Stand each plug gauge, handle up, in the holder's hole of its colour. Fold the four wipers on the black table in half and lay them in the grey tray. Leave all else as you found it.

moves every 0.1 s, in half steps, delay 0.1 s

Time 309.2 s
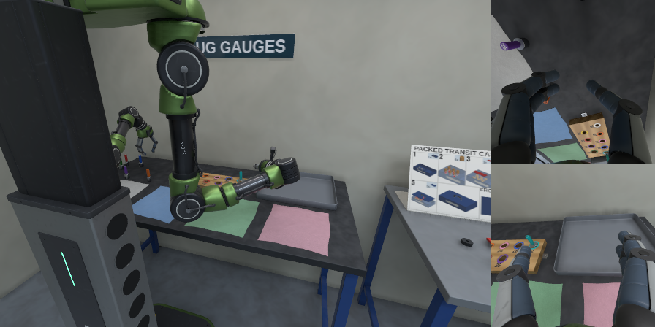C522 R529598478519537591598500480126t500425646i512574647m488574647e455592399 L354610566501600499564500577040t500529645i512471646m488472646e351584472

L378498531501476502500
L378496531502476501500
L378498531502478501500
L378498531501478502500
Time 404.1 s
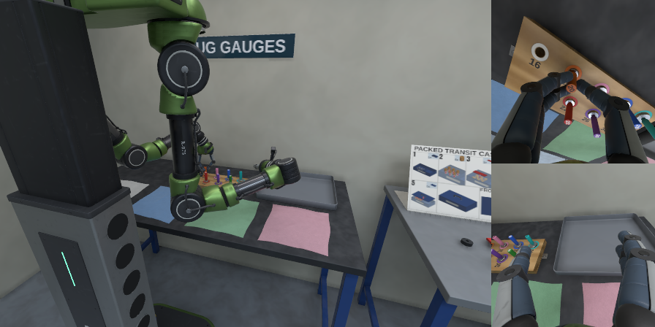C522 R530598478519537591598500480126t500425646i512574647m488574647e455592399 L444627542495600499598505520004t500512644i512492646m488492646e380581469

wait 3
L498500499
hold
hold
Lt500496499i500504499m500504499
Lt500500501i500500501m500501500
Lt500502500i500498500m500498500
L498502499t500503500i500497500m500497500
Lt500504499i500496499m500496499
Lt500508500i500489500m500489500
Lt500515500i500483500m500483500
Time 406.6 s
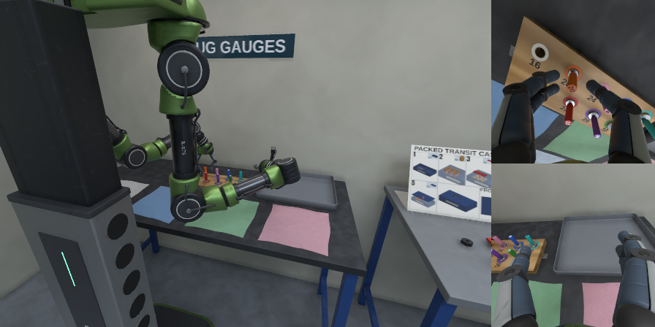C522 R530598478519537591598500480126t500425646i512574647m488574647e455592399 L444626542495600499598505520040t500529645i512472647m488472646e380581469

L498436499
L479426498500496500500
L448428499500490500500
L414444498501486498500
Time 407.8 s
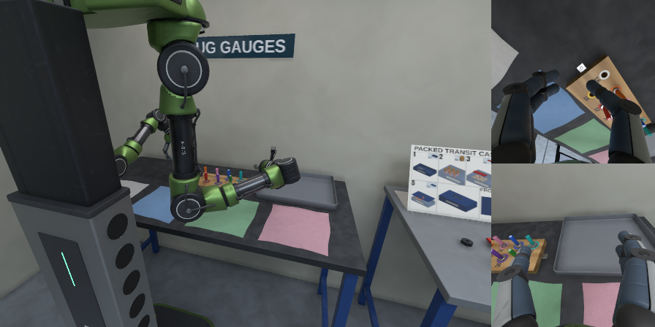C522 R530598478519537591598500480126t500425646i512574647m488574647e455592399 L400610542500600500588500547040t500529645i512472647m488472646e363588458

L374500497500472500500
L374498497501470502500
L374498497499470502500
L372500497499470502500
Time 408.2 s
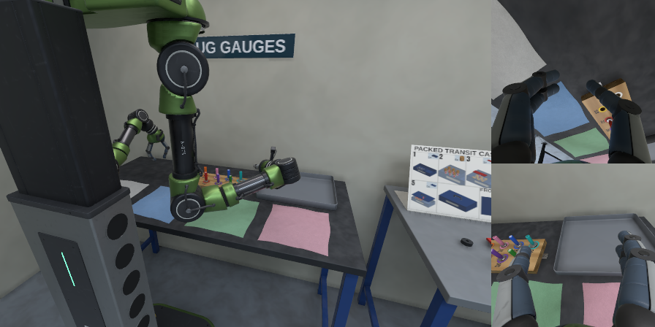C522 R530598478519537591598500480126t500425646i512574647m488574647e455592399 L378610542501600500578499562040t500529645i512472647m488472646e357590453

L372500497501470502500
L374500497501468502500
L374498497501468502500
L374498497501468502500
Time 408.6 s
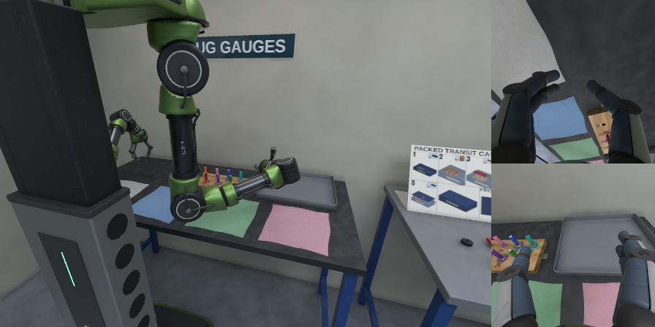C522 R530598478519537591598500480126t500425646i512574647m488574647e455592399 L355610542501600500565500576040t500529645i512472647m488472646e353591450

L374498497501468502500
L374500497500468500500
L374500497500470500500
L372498498501470502500
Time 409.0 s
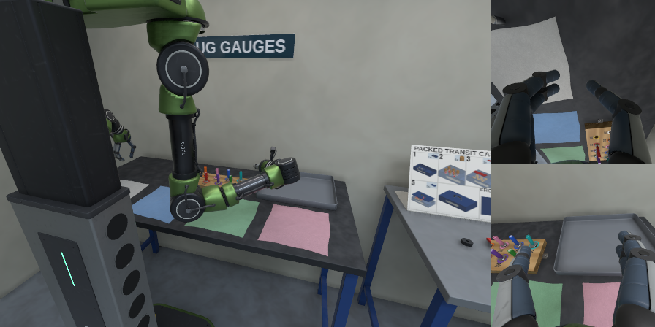C522 R530598478519537591598500480126t500425646i512574647m488574647e455592399 L333610541501600500548499588040t500529645i512472647m488472646e349590451

L374498497499472502500
L374498497499472502500
L374498497501472502500
L382508497501472502500
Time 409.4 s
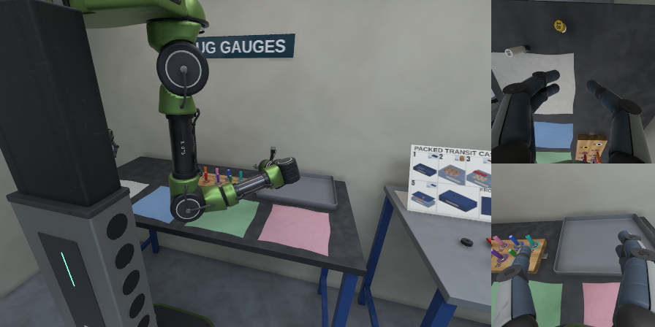C522 R529598478519537591598500480126t500425646i512574647m488574647e455592399 L310610541501600500532500595040t500529645i512472647m488472646e342589454

L399526496501476502500
L426544496501484502500
L460560497
L485564498500496500500
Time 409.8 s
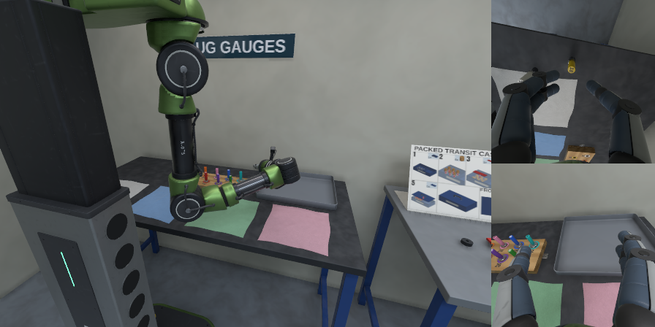C522 R529598478519537591598500480126t500425646i512574647m488574647e455592399 L293615541500600500519500598040t500529645i512472647m488472646e337587457

L497560497
L501548498
L501536498
L501524498
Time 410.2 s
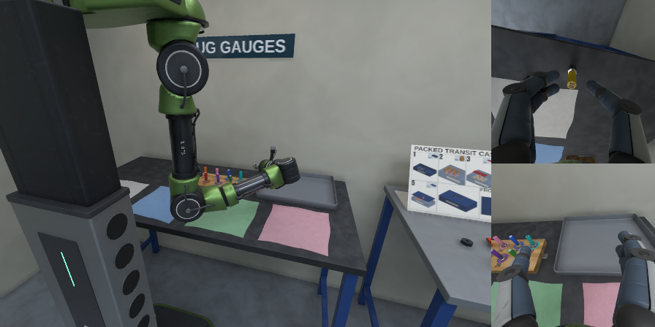C522 R529598478519537591598500480126t500425646i512574647m488574647e455592399 L292626541501600500518500598040t500529645i512472647m488472646e337588455

hold
L499502498
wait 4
L501496498
hold
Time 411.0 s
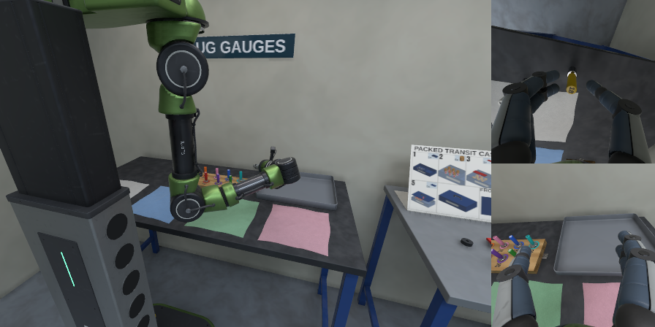C522 R529598478519537591598500480126t500425646i512574647m488574647e455592399 L292628541500600500518500598040t500529645i512472647m488472646e338588455

hold
L502498499
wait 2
Lt500496500i500504500m500504500
L501498498t500495500i500505500
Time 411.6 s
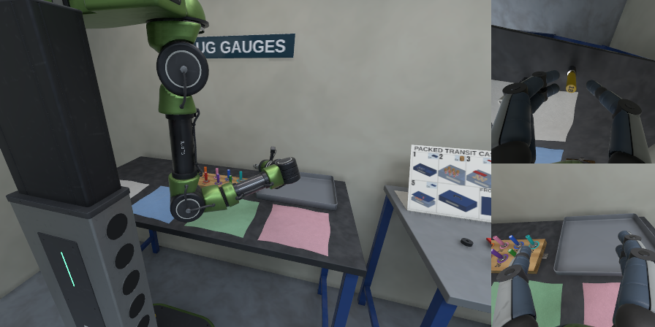C522 R529598478519537591598500480126t500425646i512574647m488574647e455592399 L292628541500600500518500598040t500529645i512472647m488472646e338588455

Li500505500m500504500
Lt500495500i500505500m500504500
Lt500495500i500505500m500504500
Lt500495500i500505500m500504500
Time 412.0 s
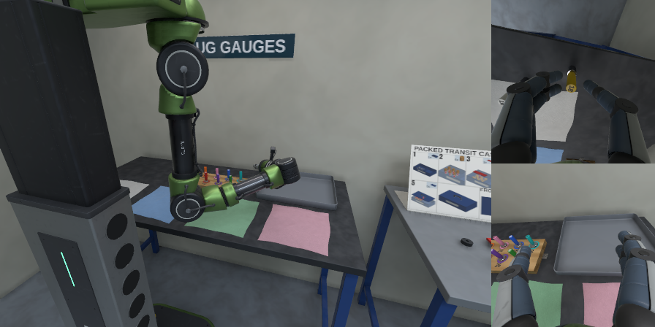C522 R529598478519537591598500480126t500425646i512574647m488574647e455592399 L292628541500600500518500598030t500524645i512477647m488476646e338588455

Lt500495500i500505500m500504500
Lt500495500i500505500m500504500
Lt500495500i500505500m500504500
Lt500495500i500505500m500504500
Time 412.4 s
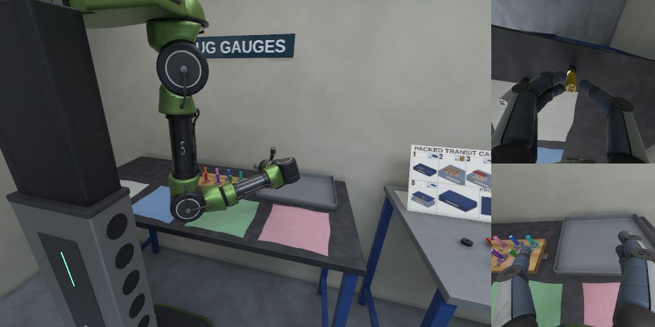C522 R529598478519537591598500480126t500425646i512574647m488574647e455592399 L292628541500600500518500598019t500518645i512483647m488481646e338588455

Lt500495500i500505500m500504500
Lt500495500i500505500m500504500
Lt500495500i500505500m500504500
Lt500499500i500506500m500504500
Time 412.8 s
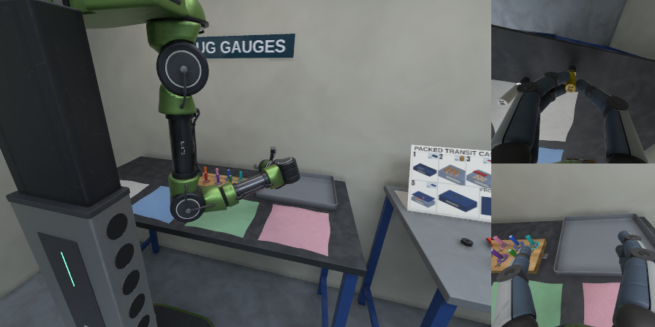C522 R529598478519537591598500480126t500425646i512574647m488574647e455592399 L292628541500600500518500598009t500512645i512488647m488485646e338588455

Lt500501500i500500499m500501501
Lt500495498i500503498m500502499
Lt500490496i500505497m500504498
Lt500487495i500508497m500507497
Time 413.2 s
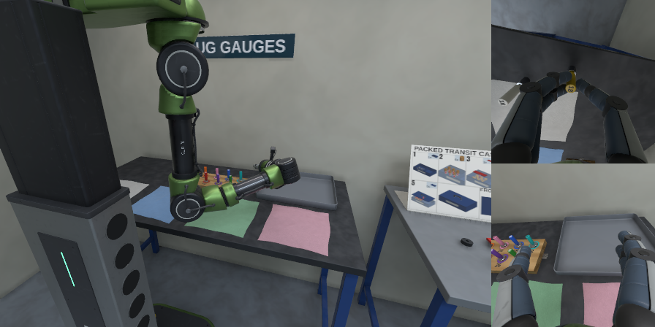C522 R529598478519537591598500480126t500425646i512574647m488574647e455592399 L292628541500600500518500598007t500512646i512489647m488487647e338588455

Lt500490495i500508497
Lt500494497i500505498m500506497
Lt500495498
hold
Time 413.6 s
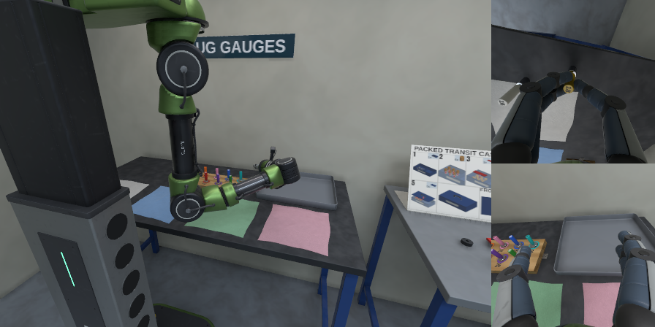C522 R529598478519537591598500480126t500425646i512574647m488574647e455592399 L292628541500600500518500598003t500509645i512491646m488486646e338588455

hold
hold
hold
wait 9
L501488498
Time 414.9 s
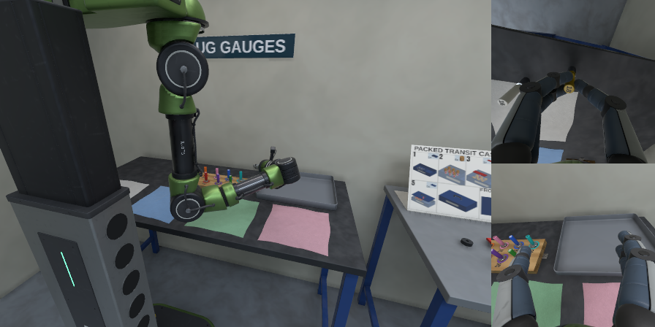C522 R529598478519537591598500480126t500425646i512574647m488574647e455592399 L292628541500600500518500598004t500509645i512491646m488487646e338588455

L501476498
L499460498
L499446498
L499430498
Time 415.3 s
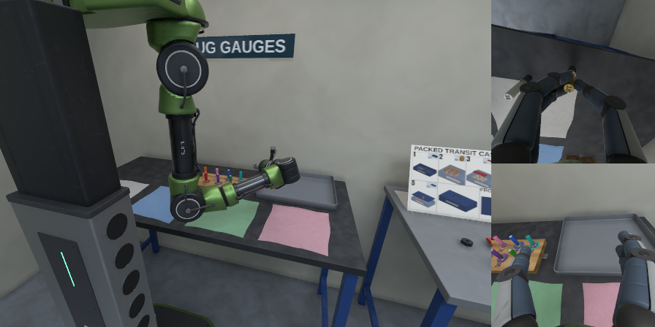C522 R529598478519537591598500480126t500425646i512574647m488574647e455592399 L293623541500600500518500598003t500509645i512491646m488487646e338588455

L503416497t500492497i500504499m500508498
L515406496500504500500t500491496m500509497
L534404494500508500500i500505499
L565428494500514500500m500510496
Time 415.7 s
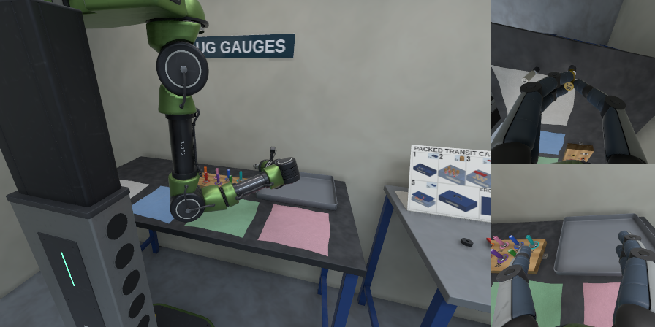C522 R529598478519537591598500480126t500425646i512574647m488574647e455592399 L294609541500600500519500598002t500508645i512492646m488486646e336587458

L595460489500520500500i500505498
L613486488500524500500
L619494486500526500500
L619498486499526498500
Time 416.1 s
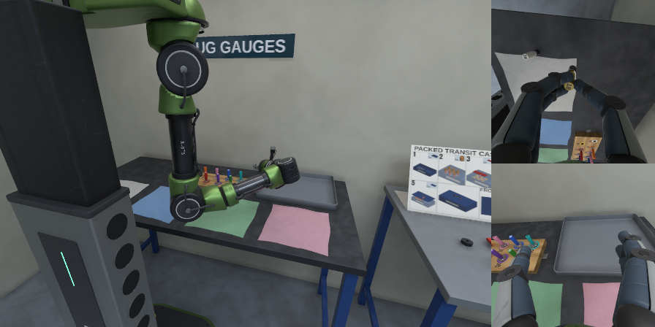C522 R529598478519537591598500480126t500425646i512574647m488574647e455592399 L310602540499600500531500595002t500508645i512492646m488487646e340588457

L619498486499528498500
L619500488499528498500
L619500488499530498500
L617498487500530500500
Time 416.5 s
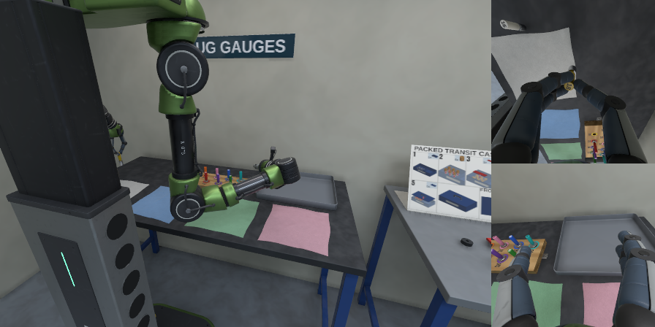C522 R529598478519537591598500480126t500425646i512574647m488574647e455592399 L332602538500600500547500588002t500508645i512492646m488487646e347590452

L619498486500532500500
L617498487499532498500
L619498486499532498500
L617498487499530498500
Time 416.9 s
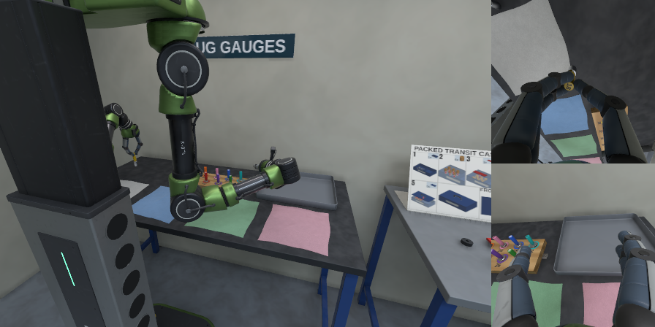C522 R530598478519537591598500480126t500425646i512574647m488574647e455592399 L353602536499600500563501577002t500508645i512492646m488487646e351591449

L618498489501530498500
L618498489501532498500
L619498488499532498500
L619498488499532498500
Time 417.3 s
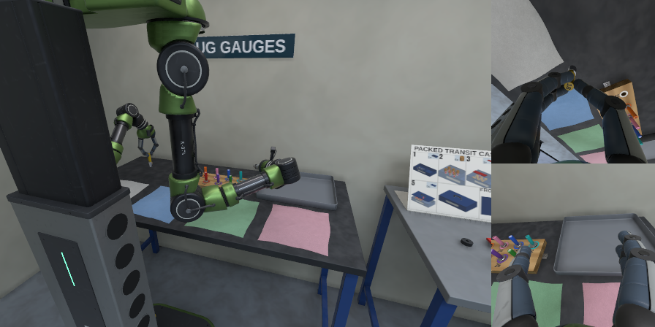C522 R530598478519537591598500480126t500425646i512574647m488574647e455592399 L374602534500600500577500564002t500508645i512492646m488487646e355591449

L619498486499532498500
L617500487500530500500
L617498487500528500500
L617498487498528501500
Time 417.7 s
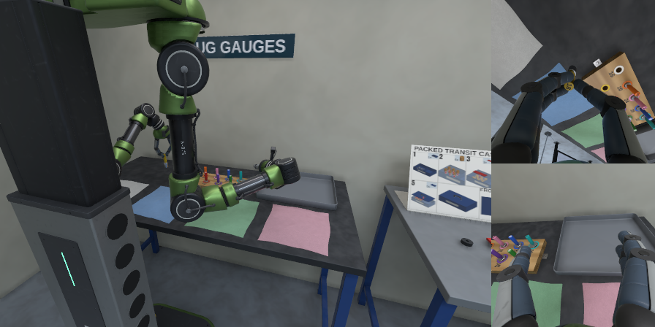C522 R530598478519537591598500480126t500425646i512574647m488574647e455592399 L396602532499600500588501548002t500508645i512492646m488487646e360590452

L617498487496528501500
L618498489497526503500
L616500489497524503500i500503499m500511496
L603514489499522502500
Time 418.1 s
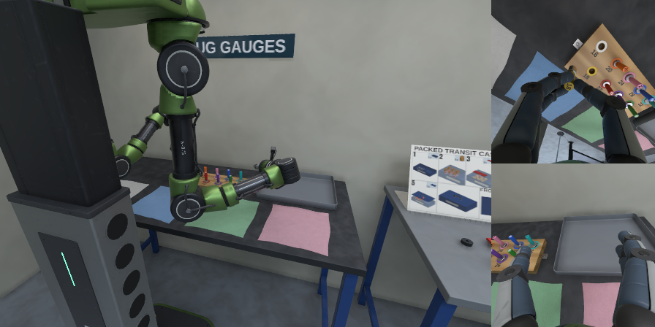C522 R530598478519537591598500480126t500425646i512574647m488574647e455592399 L417602530497600498595504532002t500508645i512492646m488487646e367588457

L585532490498518501500
L552550493500512500500
L526560495
L505560496
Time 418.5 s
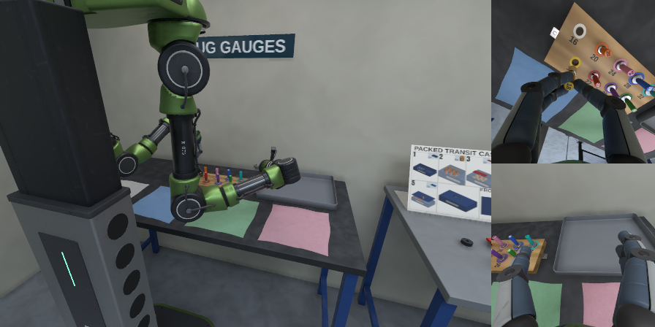C522 R530598478519537591598500480126t500425646i512574647m488574647e455592399 L431608529495600498597506522002t500508645i512492646m488487646e373586460

L499552498
L498540499
L498528499
L498514499
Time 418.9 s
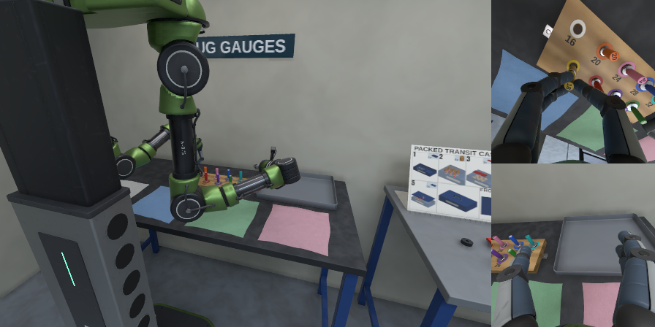C522 R530598478519537591598500480126t500425646i512574647m488574647e455592399 L432618529495600498597505522002t500508645i512492646m488487646e371587457

L498506499
hold
hold
hold
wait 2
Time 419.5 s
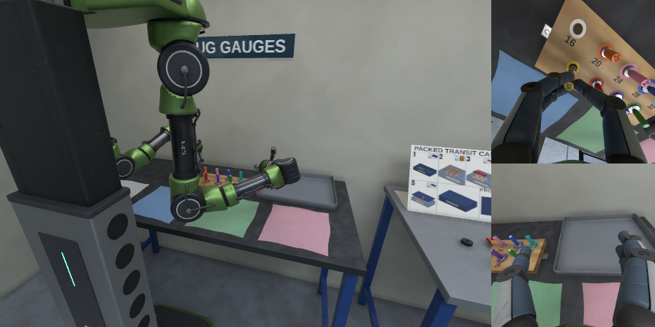C522 R530598478519537591598500480126t500425646i512574647m488574647e455592399 L431619529495600498597505522002t500508645i512492646m488487646e371587457

hold
L498498499
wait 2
L500498500501502502500
L500496500501502504500
L500494500503500503500
L500494500
L500498500
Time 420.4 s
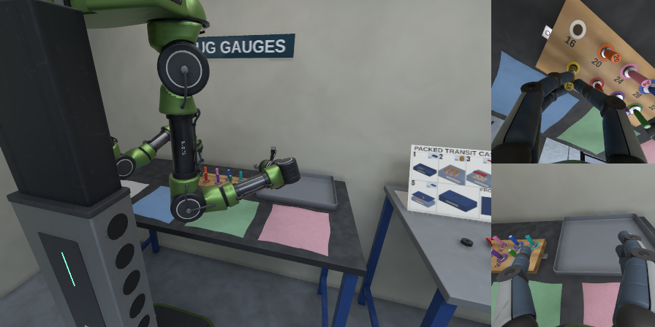C522 R530598478519537591598500480126t500425646i512574647m488574647e455592399 L432619529494600498597506522002t500508645i512492646m488487646e372587457

L499502498501500502500
L498506499
L498508499t500492497m500512495
L498512499
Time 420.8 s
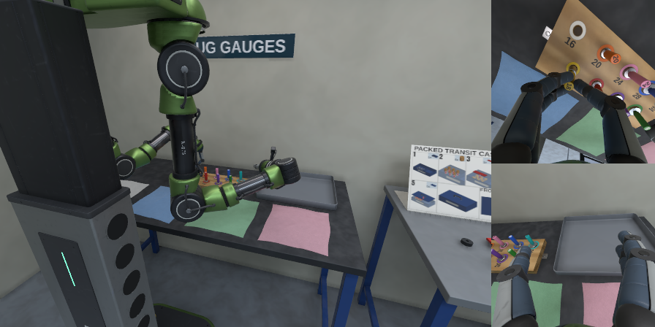C522 R530598478519537591598500480126t500425646i512574647m488574647e455592399 L432619529493600499597507522002t500508645i512492646m488487646e372587457

L498514499
L498516499
L498518499
L499516498
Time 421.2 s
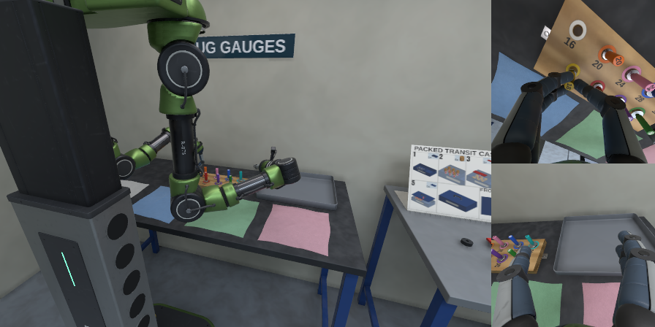C522 R530598478519537591598500480126t500425646i512574647m488574647e455592399 L432622529493600499597507522002t500509645i512492646m488487646e372587457

L499514498
L499508498
L498504499
L498502499
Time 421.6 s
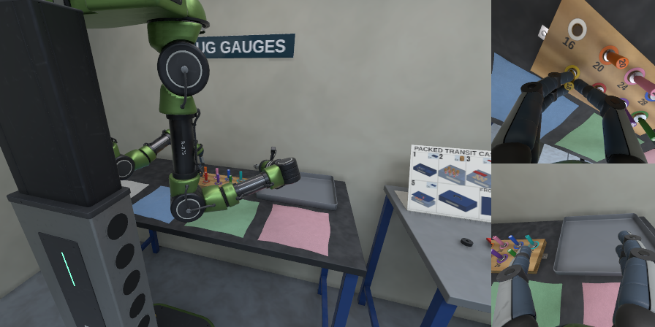C522 R530598478519537591598500480126t500425646i512574647m488574647e455592399 L432624529493600499597507522002t500509645i512492646m488487646e371588456

hold
hold
Lt500494497i500502499m500509496
Lt500498499i500501500m500503499
Lt500501500i500499500m500499500
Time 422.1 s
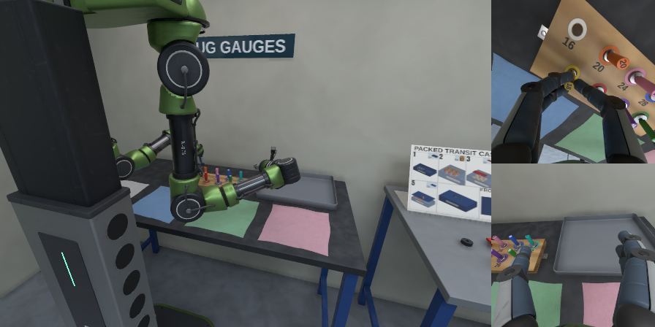C522 R530598478519537591598500480126t500425646i512574647m488574647e455592399 L432625529493600499597507522002t500509645i512492646m488487646e371588456

Lt500502500i500498500m500498500
Lt500503500i500496500m500497500
Lt500504500i500495500m500496500
Lt500515500i500484500m500487500
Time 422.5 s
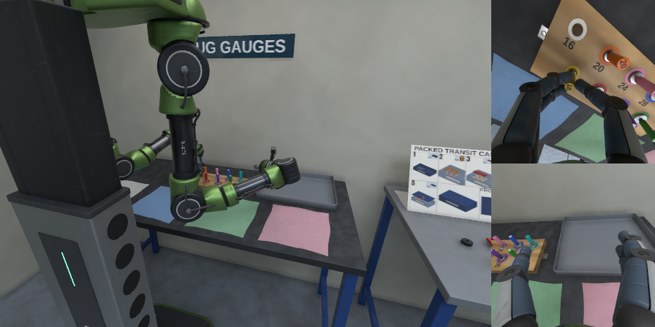C522 R530598478519537591598500480126t500425646i512574647m488574647e455592399 L432625529493600499597507522008t500512645i512490646m488484646e371588456

Lt500517500i500481500m500483500
Li500486500m500488500
Lt500507500m500496500
Lm500502500
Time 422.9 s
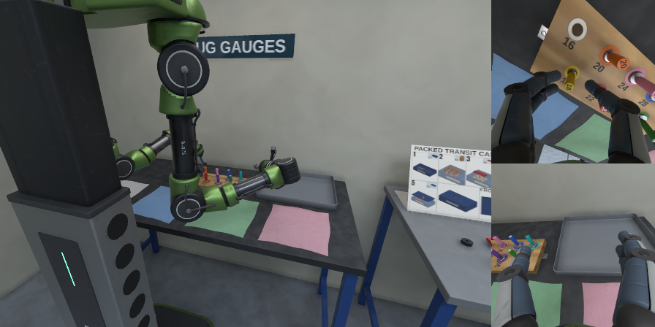C522 R530598478519537591598500480126t500425646i512574647m488574647e455592399 L432625529493600499597507522039t500528645i512473646m488470646e371588456

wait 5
L498496499
L498484499
L498466499
L495444497
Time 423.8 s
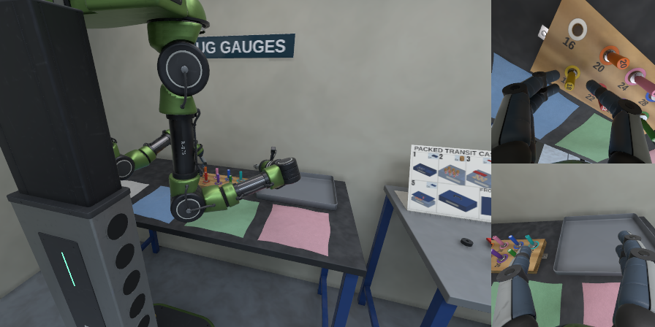C522 R530598478519537591598500480126t500425646i512574647m488574647e455592399 L432624529493600499597507522040t500529645i512472646m488472646e371588456

L486430496499498498500
L452434493501492496500
L416448491501484496500
L385470485500478494500
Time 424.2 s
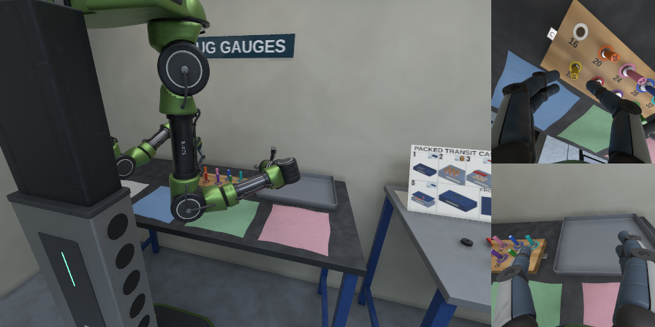C522 R530598478519537591598500480126t500425646i512574647m488574647e455592399 L429614529494600499597506524040t500529645i512472646m488472646e371587457

L373486485500476494500
L368496482500474494500
L368498484503474495500
L370500483501470498500
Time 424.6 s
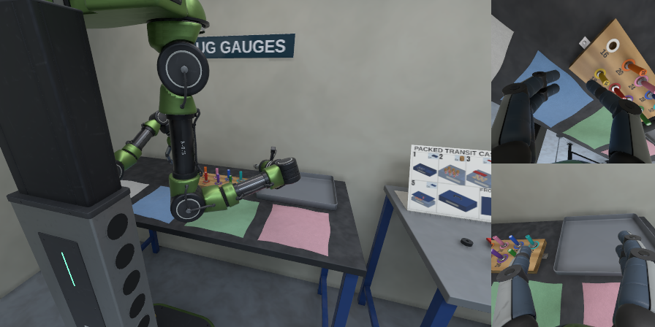C522 R530598478519537591598500480126t500425646i512574647m488574647e455592399 L408610526498600499593502537040t500529645i512472646m488472646e362591449

L370500483502468499500
L370500483500466500500
L370500484500466500500
L370500484501464502500
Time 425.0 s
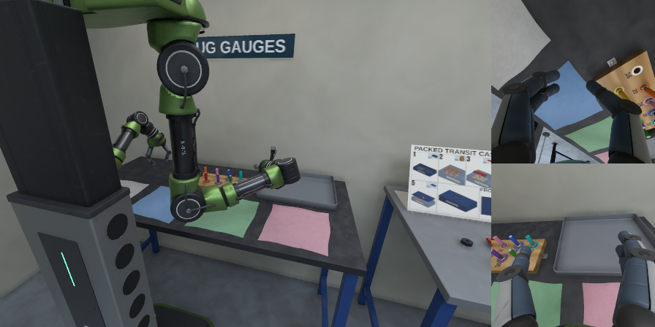C522 R530598478519537591598500480126t500425646i512574647m488574647e455592399 L385610524501600500584499554040t500529645i512472646m488472646e356592438

L370500484499464502500
L370498484499462502500
L368498484499460502500
L368500484501460502500
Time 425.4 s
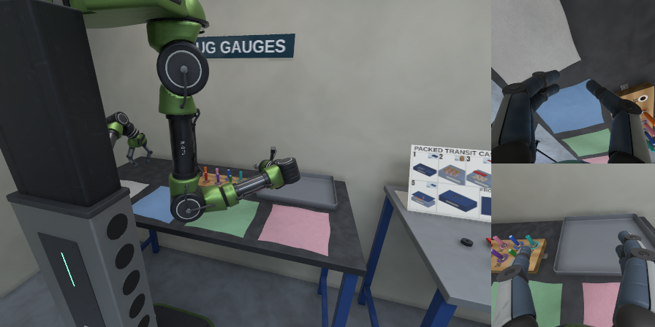C522 R530598478519537591598500480126t500425646i512574647m488574647e455592399 L362610521501600500570500572040t500529645i512472646m488472646e354593432

L368500484501460502500
L370500484501460502500
L368500484499460502500
L368500484499460502500
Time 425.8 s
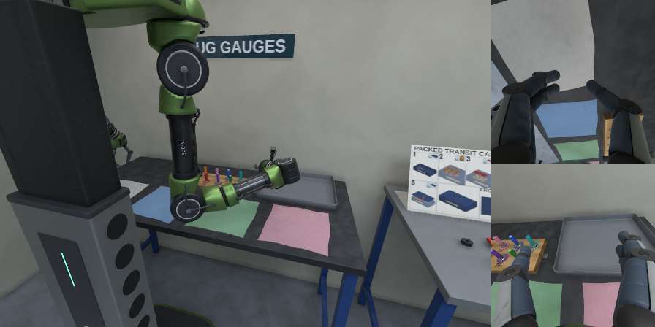C522 R530598478519537591598500480126t500425646i512574647m488574647e455592399 L339610518501600500550499587040t500529645i512472646m488472646e355593430

L368500484499460502500
L368498484501462502500
L371502485501464502500
L383514486501468502500
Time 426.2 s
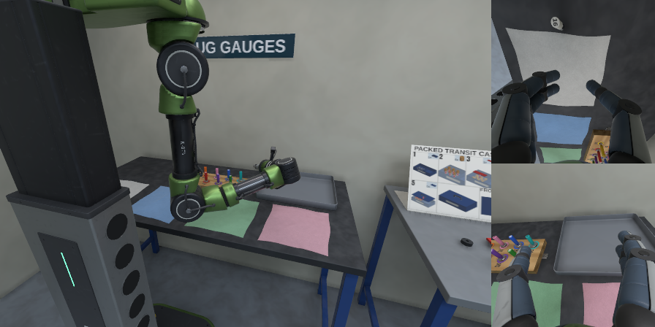C522 R530598478519537591598500480126t500425646i512574647m488574647e455592399 L316610516501600500528500596040t500529645i512472646m488472646e353592434

L403532489499472502500
L437552491499482502500
L467564495501490502500
L491564496
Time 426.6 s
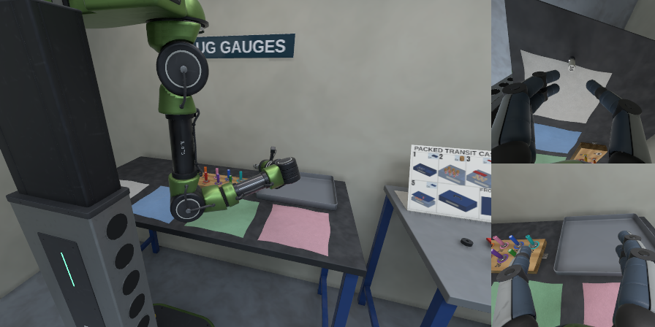C522 R529598478519537591598500480126t500425646i512574647m488574647e455592399 L298615514501600500510500599040t500529645i512472646m488472646e349592437

L499556498
L501544498
L499532498
L499518498
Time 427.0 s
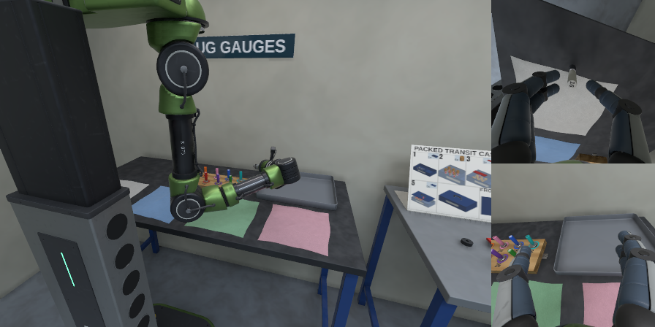C522 R530598478519537591598500480126t500425646i512574647m488574647e455592399 L296625514500600500509500600040t500529645i512472646m488472646e351592435

L499508498
hold
hold
hold
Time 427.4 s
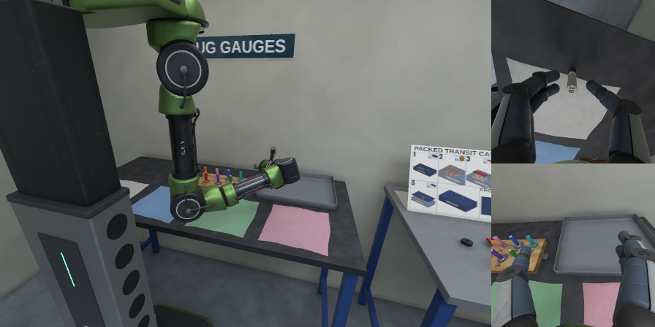C522 R529598478519537591598500480126t500425646i512574647m488574647e455592399 L296628514500600500509500600040t500529645i512472646m488472646e352592434

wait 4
L502498499t500496500i500504500m500505500
hold
Lt500496500
Lt500496500i500504500m500504500
Lt500496500i500504500m500504500
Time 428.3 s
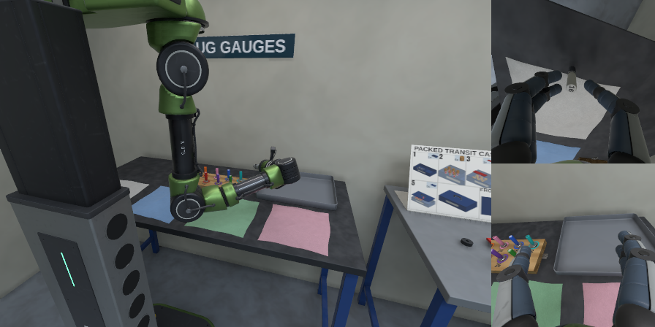C522 R529598478519537591598500480126t500425646i512574647m488574647e455592399 L297628514500600500509500600032t500525645i512476646m488476646e352592434

Lt500496500m500504500
Lt500496500i500504500m500504500
Lt500496500i500504500m500504500
Lt500496500m500504500
